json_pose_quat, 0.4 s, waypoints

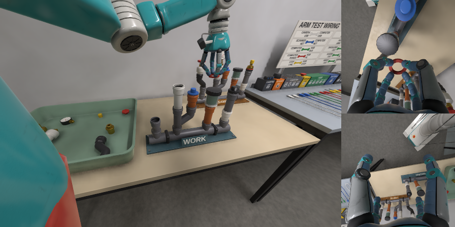R 487 -99 462, 0 0 -100, 0 100 0, 126, tips 0 -73 123, 72 0 123, 0 72 123, -72 0 123. L 592 248 287, 8 -9 -99, -64 76 -12, 27, tips 0 19 122, 22 0 123, 0 -22 123, -21 0 123. Base. Head 43 33. Camera 142 61 396, 61 57 -55, 68 -73 0
{"right": {"position": [0.487, -0.099, 0.462], "rotation": [0.001, 0.000, -1.000, 0.001], "gripper": 0.126, "thumb": [0.000, -0.073, 0.123], "index": [0.072, 0.000, 0.123], "middle": [0.000, 0.072, 0.123], "ring": [-0.072, 0.000, 0.123]}, "left": {"position": [0.592, 0.248, 0.287], "rotation": [0.022, -0.341, 0.938, -0.056], "gripper": 0.027, "thumb": [0.000, 0.019, 0.122], "index": [0.022, 0.000, 0.123], "middle": [0.000, -0.022, 0.123], "ring": [-0.021, 0.000, 0.123]}, "base": [0.000, 0.000, 0.000], "head": [0.749, 0.579]}

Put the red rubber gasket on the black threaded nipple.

{"right": {"rotation": [0.002, 0.000, -1.000, 0.000]}, "left": {"position": [0.626, 0.180, 0.284], "rotation": [0.011, -0.251, 0.968, -0.018], "gripper": 0.012, "thumb": [0.000, 0.001, 0.112], "index": [-0.008, 0.000, 0.105], "middle": [0.000, 0.008, 0.105], "ring": [0.009, 0.000, 0.105]}}
